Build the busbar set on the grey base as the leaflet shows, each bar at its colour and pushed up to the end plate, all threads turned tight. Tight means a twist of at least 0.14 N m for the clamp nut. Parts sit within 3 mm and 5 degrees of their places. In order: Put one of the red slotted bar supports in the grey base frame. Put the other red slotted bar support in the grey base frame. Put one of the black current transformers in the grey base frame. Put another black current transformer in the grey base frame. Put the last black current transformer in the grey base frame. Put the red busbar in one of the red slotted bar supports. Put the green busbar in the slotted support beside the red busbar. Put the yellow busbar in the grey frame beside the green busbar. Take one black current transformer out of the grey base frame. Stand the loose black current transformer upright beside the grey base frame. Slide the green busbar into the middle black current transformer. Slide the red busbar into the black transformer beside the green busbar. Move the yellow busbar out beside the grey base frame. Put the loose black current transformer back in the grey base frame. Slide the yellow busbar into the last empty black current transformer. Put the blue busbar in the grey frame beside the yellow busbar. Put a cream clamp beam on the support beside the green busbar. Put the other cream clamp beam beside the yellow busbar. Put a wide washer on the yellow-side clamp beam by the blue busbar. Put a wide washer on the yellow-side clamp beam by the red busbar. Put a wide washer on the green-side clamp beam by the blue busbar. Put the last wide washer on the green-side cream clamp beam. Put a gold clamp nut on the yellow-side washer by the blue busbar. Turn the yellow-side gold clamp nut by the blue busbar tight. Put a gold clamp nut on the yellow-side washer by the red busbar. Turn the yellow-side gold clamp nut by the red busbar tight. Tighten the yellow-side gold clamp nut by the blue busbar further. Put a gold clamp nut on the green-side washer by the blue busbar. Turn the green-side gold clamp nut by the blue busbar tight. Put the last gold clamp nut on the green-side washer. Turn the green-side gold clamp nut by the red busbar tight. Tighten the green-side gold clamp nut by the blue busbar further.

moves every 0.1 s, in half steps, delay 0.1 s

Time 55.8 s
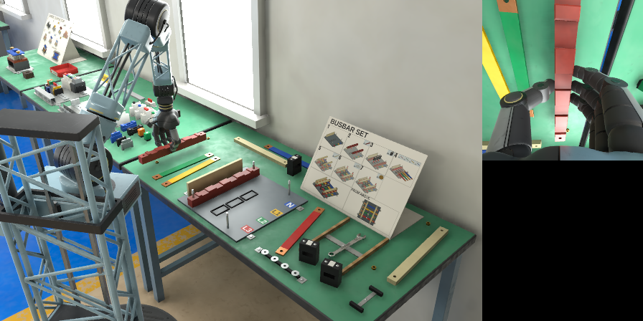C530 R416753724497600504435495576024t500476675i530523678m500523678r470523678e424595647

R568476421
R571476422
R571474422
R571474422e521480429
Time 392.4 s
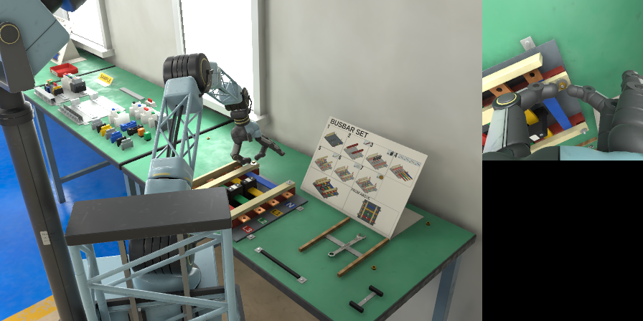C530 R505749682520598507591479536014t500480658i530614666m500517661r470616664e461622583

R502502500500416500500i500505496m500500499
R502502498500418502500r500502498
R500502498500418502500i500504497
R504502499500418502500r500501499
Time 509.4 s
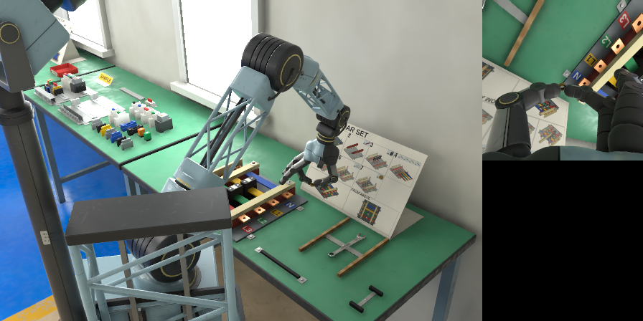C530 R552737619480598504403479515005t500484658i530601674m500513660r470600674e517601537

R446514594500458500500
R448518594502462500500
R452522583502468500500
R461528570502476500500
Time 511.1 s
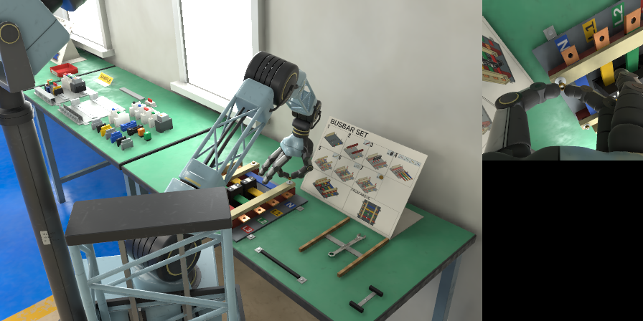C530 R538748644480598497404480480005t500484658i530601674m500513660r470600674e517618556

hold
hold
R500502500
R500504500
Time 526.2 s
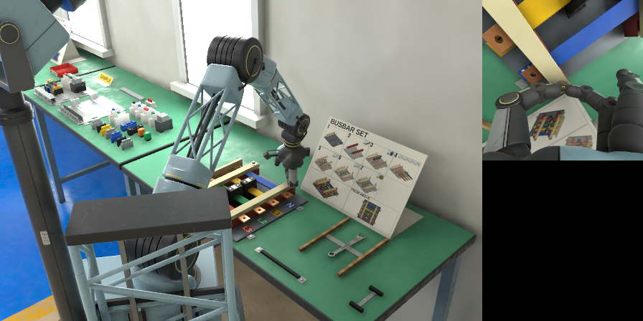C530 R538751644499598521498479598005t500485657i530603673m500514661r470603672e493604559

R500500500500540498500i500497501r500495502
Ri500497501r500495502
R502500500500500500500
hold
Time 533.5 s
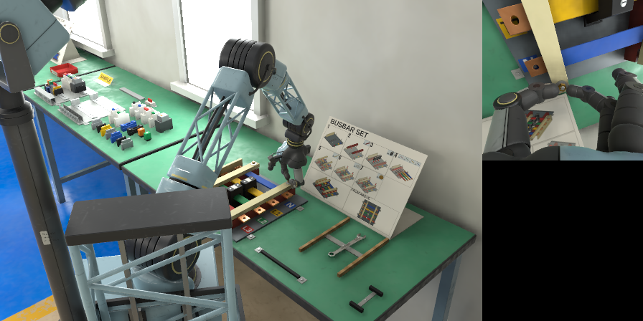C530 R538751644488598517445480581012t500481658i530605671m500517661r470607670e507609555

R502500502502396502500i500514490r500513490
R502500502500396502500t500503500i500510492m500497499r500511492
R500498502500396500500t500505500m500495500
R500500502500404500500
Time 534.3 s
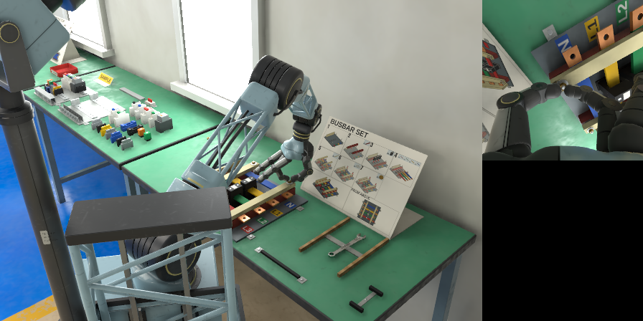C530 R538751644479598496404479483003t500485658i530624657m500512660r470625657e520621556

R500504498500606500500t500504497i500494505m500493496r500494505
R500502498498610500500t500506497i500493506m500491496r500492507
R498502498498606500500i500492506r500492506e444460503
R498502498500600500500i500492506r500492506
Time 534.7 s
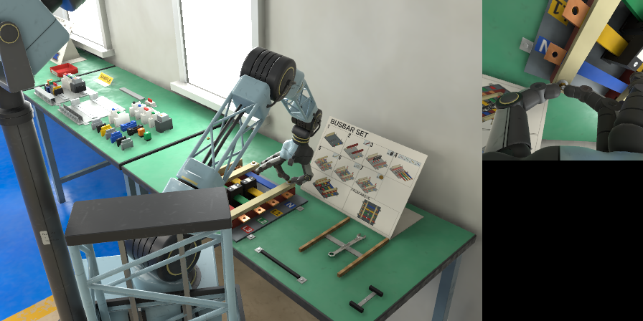C530 R538751644482598512421479557004t500484658i530619662m500512659r470619662e511611554

R498502498500596498500i500492506r500492506
R498504500500596498500i500492505r500492505
R498504500500594498500i500492505m500491495r500492505
R498504500500590500500i500492505r500494504
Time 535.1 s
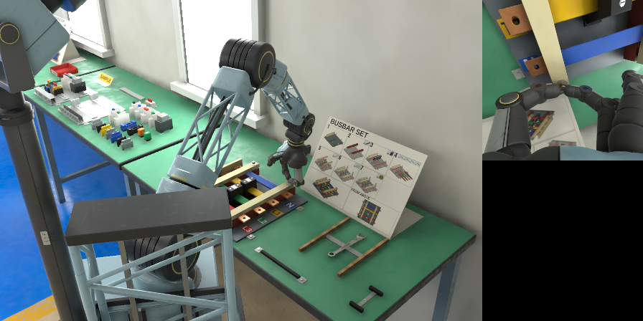C530 R538751644493598520470479593004t500484658i530610668m500512660r470610669e500606556

R498504502498586500500i500492504r500494504
R498504502498566500500t500503498i500499501m500496498r500498501
R500504502500534498500t500499500i500505497m500500501r500503498
R502504502500490498500m500501500r500504497
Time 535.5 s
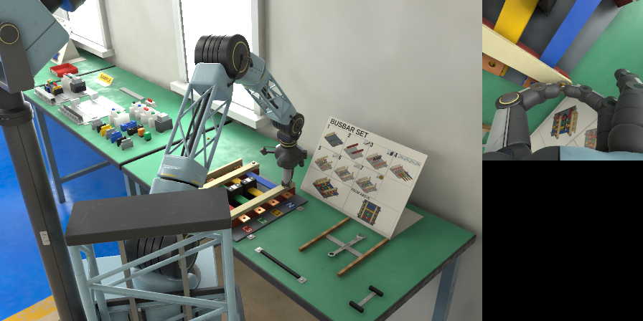C530 R538751644505598520529479594004t500484658i530602673m500512659r470603673e485604562

R502504500500448500500t500499500
R504502499500420500500t500499500m500503501
R504502499500410500500t500498500m500504501
R500502502500406502500t500497500m500505501e576518476
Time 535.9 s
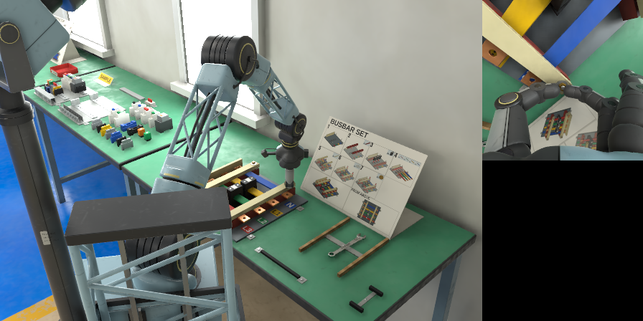C530 R538751644500598521501479598005t500483658i530607670m500512659r470606671e492604559

R500500502500404502500m500505501
R502500502500404502500
R502500502500402502500i500505496m500502501r500506496
R502500502500398502500i500511492m500500501r500512492
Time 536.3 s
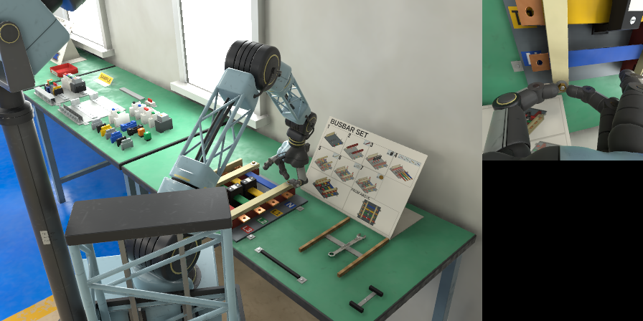C530 R538752644486598514431480569013t500480658i530608669m500517659r470607670e510611555

R502500502500396502500t500504500i500516488m500498501r500517487
R502500502500396502500t500506500m500495500
R500500502500404500500t500505500m500495500
R498500502500436500500t500504500m500499500
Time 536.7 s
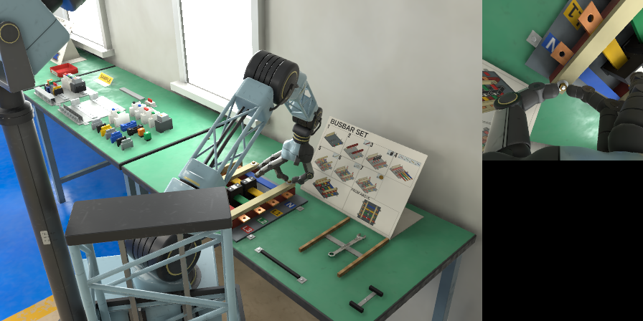C530 R538751644479598500402479501008t500484658i530623658m500515661r470623658e519620556

R500500500500482500500t500499499m500498498
R500500498500540500500t500501498i500498502m500494496r500497503
R500500498500586500500t500503497i500493506m500490495r500493506
R500498498500606500500t500505497m500489494r500493506
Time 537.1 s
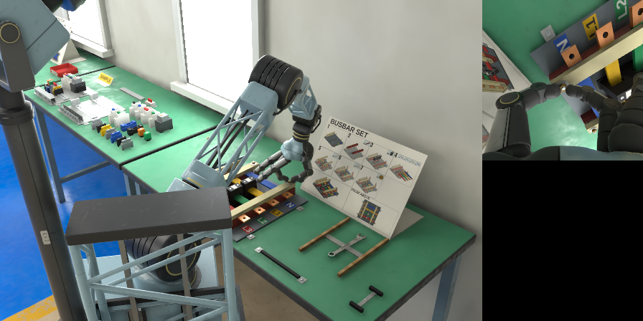C530 R538752644479598498402479494007t500484658i530624657m500515661r470624657e519620556

R500500498500608500500i500492506r500492506
R500500498500604500500i500492506r500492506
R498500498500598500500i500492506r500492506e439462508
R498500500500596500500i500492505r500492505
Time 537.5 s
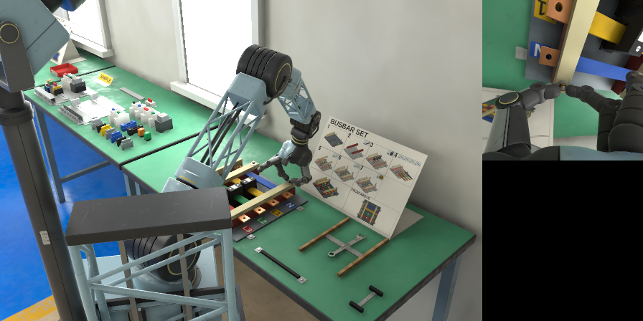C530 R538752644485598515433479571007t500484657i530613666m500515661r470613666e508609555

R498500500500594498500i500492505r500492505
R498500500498592498500i500492505r500492505
R498500500498588500500i500492505r500492505
R498500500500586500500i500493504r500493504
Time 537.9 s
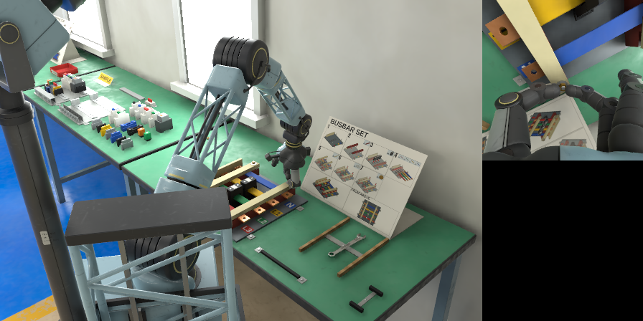C530 R538751644497598521487479597007t500484657i530605671m500515660r470605671e496605558

R500500502500562498500
R500500502500528498500
hold
hold
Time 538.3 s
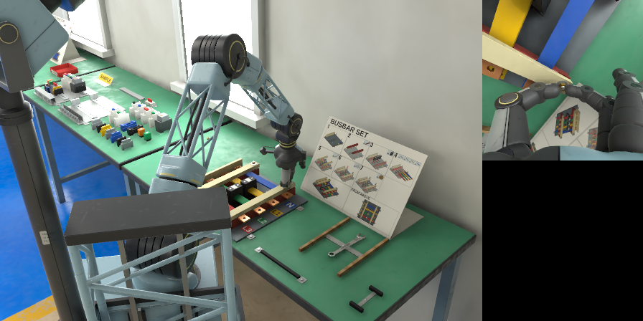C530 R538751644506598520531479593007t500484657i530599675m500514660r470599675e484604563

R502500500500502500500t500504498i500499500m500493496r500499500
R500500500500506500500t500501499m500498499
Rt500499500i500501500m500501500r500501500
hold
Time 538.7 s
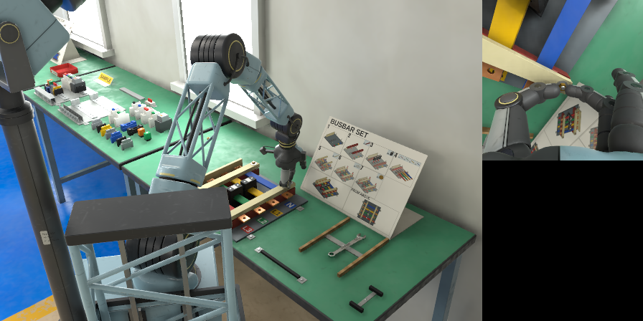C530 R538751644507598520534479592007t500483658i530597675m500514661r470597675e483604563

Rt500499500m500502500
R500502500t500498500m500502500
Ri500512493m500502500r500512493
Ri500518488r500513492
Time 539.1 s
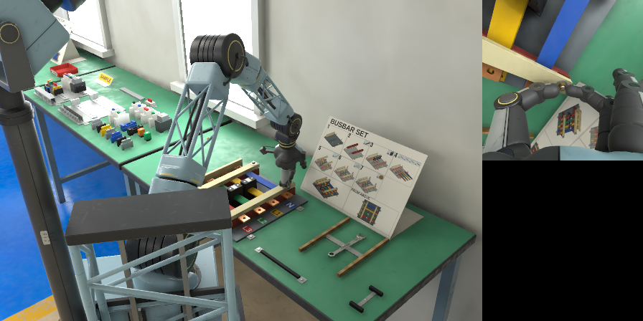C530 R538751644507598520534479592010t500482657i530599675m500516661r470599675e483604563

R498490500t500499500i500517488r500519487
R494472499i500514489r500513490
R481456494i500509492
R462446489i500506495r500505496
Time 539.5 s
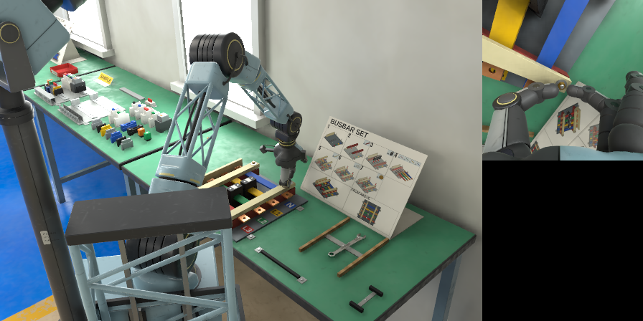C530 R538749644507598520534479592012t500481657i530618663m500517661r470618663e482603562

R450444484
R450446484i500502498
R456454486498500500500r500505496
R466466490r500504496
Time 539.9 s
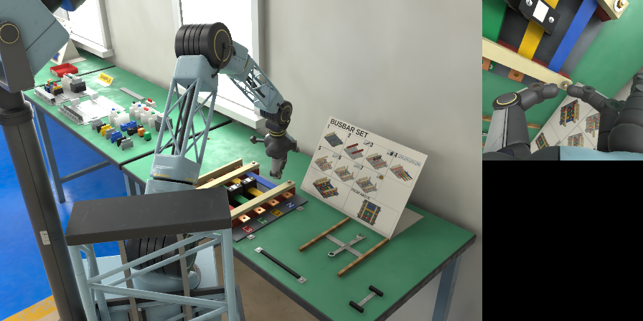C530 R527736641507598521534478592013t500481657i530624657m500517661r470621660e472592554

R479480495
hold
R500500500
hold
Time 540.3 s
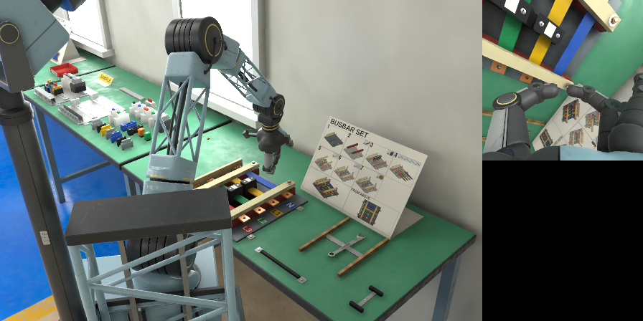C530 R523733640507598520534479592013t500481657i530624657m500517661r470625657e470591552

hold
B500500502
B502500506
B504500513
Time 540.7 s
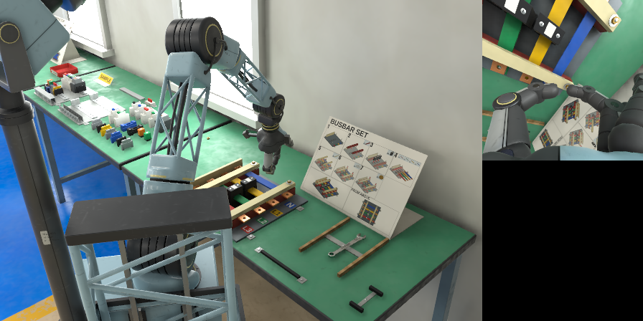C530 R523733640507598520533479592013t500481657i530624657m500517661r470625657e470591552

B506500521
R498500500 B507500529
B509500535
R498500500 B511500541
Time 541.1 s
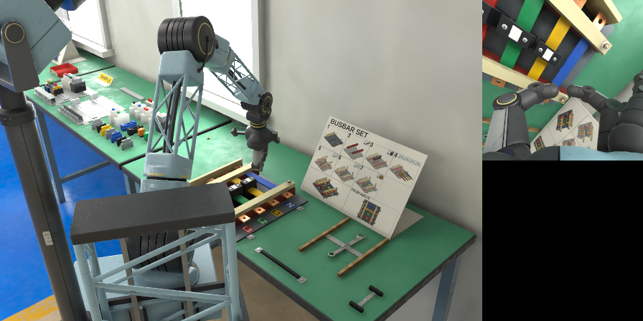C530 R510733648505598520527479594013t500481657i530624657m500517661r470625657e465591556

R498500500 B512501547
B513501554
B515501558
R498500500 B517501562
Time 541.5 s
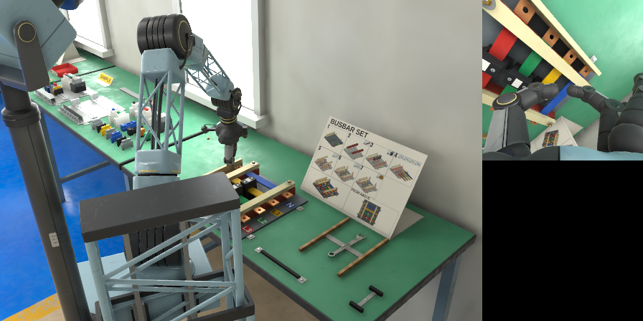C530 R481733659502598521513479597013t500481657i530624657m500517661r470625657e451591561

B518501567
B519501571
B520501574
B520502577
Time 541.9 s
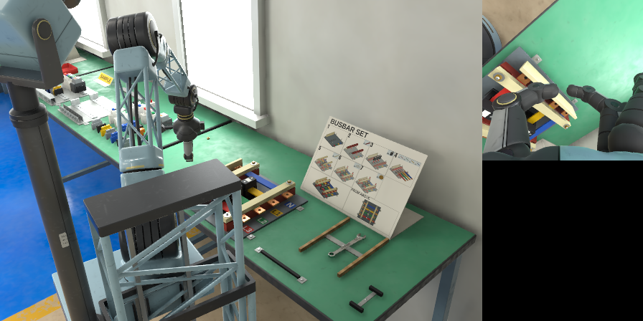C530 R439733669498598521493479598013t500481657i530624657m500517661r470625657e429591567

B520502579
R498498498 B521502579
B521502579
B521502579
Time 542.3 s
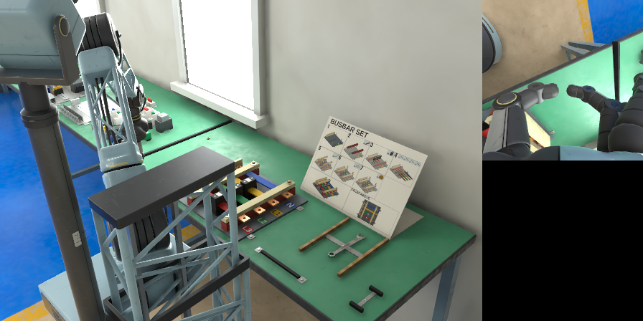C530 R388733669493598520470479593013t500481657i530624657m500517661r470625657e403591567

B521502578
B521502577
B520502576
B519502573
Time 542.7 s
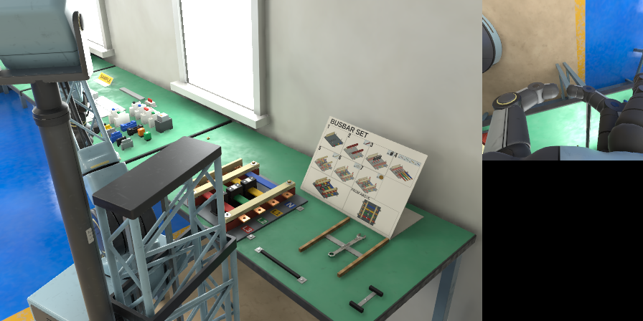C530 R333733654489598517447479582013t500481657i530624657m500517661r470625657e372591559

B518502569
B518501565
B516501561
B515501557
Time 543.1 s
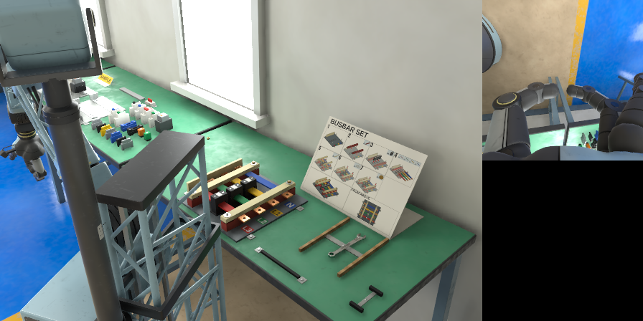C530 R296733635485598515431479570013t500481657i530624657m500517661r470625657e353591549

R502500500 B513501553
R502500502 B512501546
B510501540
B509501534
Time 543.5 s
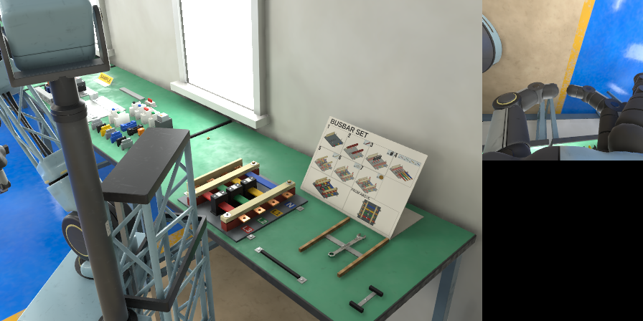C530 R273733616483598513422479559013t500481657i530624657m500517661r470625657e341591539

B507501527
R500500502 B505501520
B503501513
R502498504
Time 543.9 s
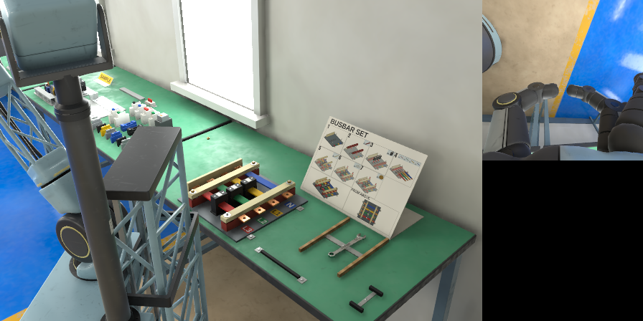C530 R263733608483598512419479555013t500481657i530624657m500517661r470625657e336591535

B502501498
B504501491
B507501482
B510500473
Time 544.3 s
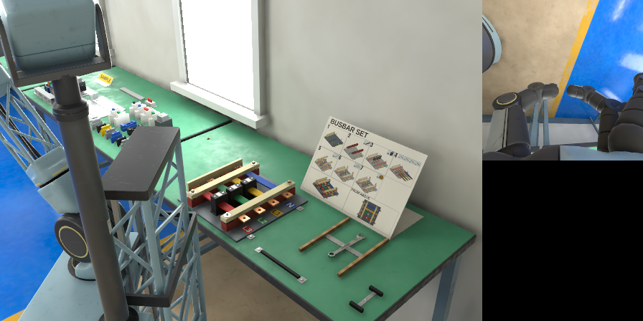C530 R263733609483598512419479555013t500481657i530624657m500517661r470625657e335591535

R502500502 B514500465
B517500458
B520500451
R500500502 B522499443
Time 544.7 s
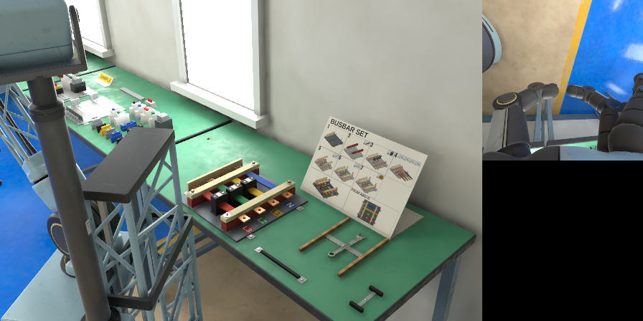C530 R269733625484598513425479563013t500481657i530624657m500517661r470625657e334591543

B524499436
R502500502 B527499431
R502500500 B529498426
B531498421
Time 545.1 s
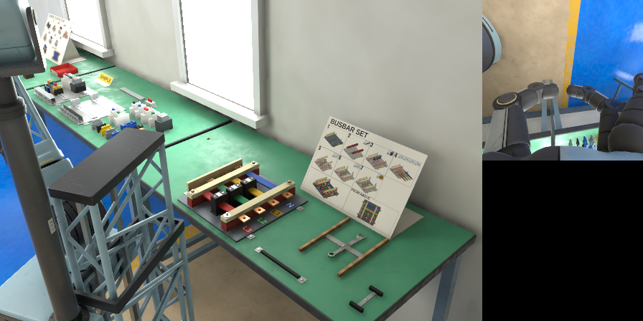C530 R284732651486598516437479575013t500481657i530624657m500517661r470625657e333591559

B532497419
B533497417
B533497415
B534497416
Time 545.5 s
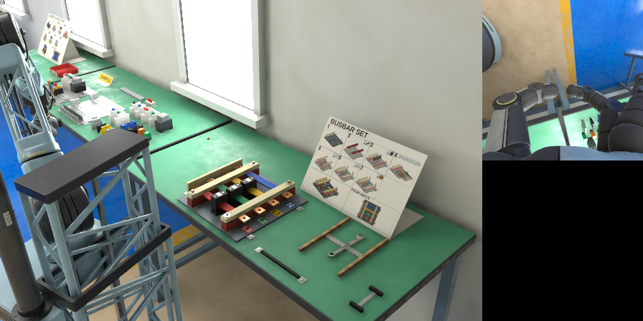C530 R313733684491598519459479589013t500481657i530624657m500517661r470625657e337591584

B534496416
B534496417
B533496420
B532497424
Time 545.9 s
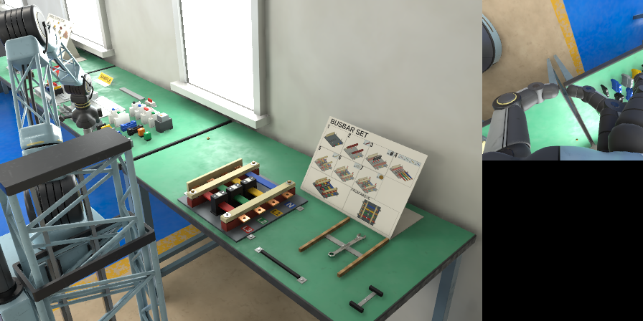C530 R344733704495598520479479596013t500481657i530624657m500517661r470625657e345591599

B531497428
B530497431
B528497436
B526497442
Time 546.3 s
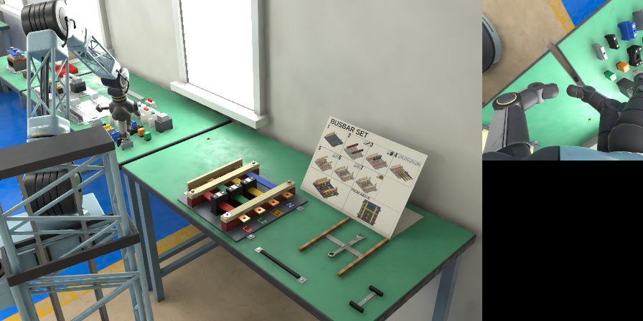C530 R378733718500598521500479598013t500481657i530624657m500517661r470625657e356591616

B523498448
B521498454
R498500500 B518498459
B515498465
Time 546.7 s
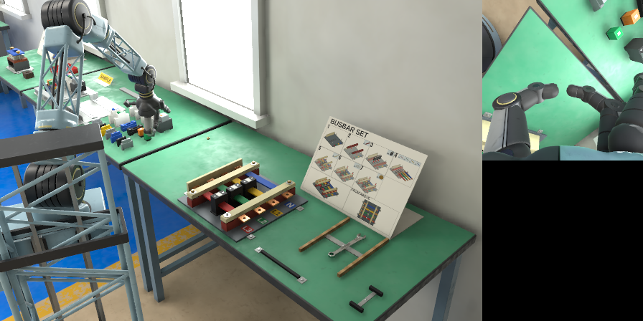C530 R404733724503598521516479597013t500481657i530624657m500517661r470625657e367591626

R498500500 B512498473
R498498498 B509499479
B505499487
R498498500 B502499493
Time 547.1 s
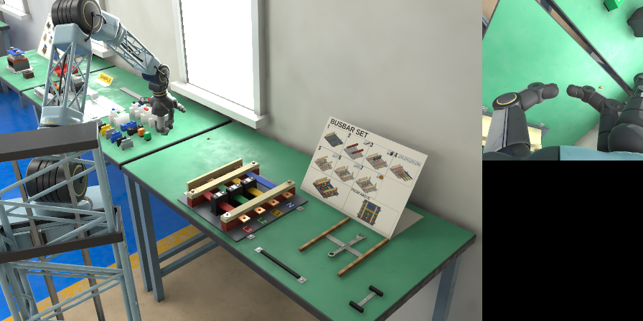C530 R417733725504598520523479595013t500481657i530624657m500517661r470625657e374591632

hold
R498500500
hold
hold
